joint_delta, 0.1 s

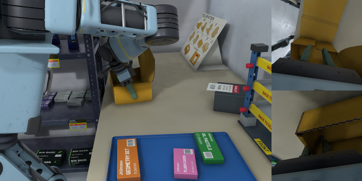R joints 99 9 -112 102 55 -82 127, 428 -25 38, 33 -15 -93, 42 91 0, 28. L joints 83 32 -72 89 67 -92 -61, 519 172 86, 1 0 -100, 91 -41 1, 38. Torso joints 459. Base. Camera -72 -806 454, 50 77 -40, 82 -56 -5

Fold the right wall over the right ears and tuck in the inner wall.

R492502484506474499517472 L494497495491499503495501 B500500500
